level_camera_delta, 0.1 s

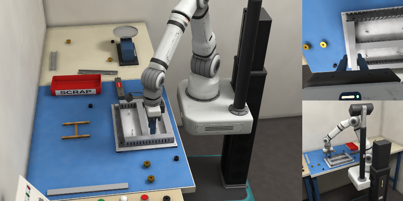R 8 1023 1283, -1 100 0, -15 0 99, 32. Base. Camera 1959, 0 57 82, 100 0 0

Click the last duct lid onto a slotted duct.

R498501500500500500500 B517500515
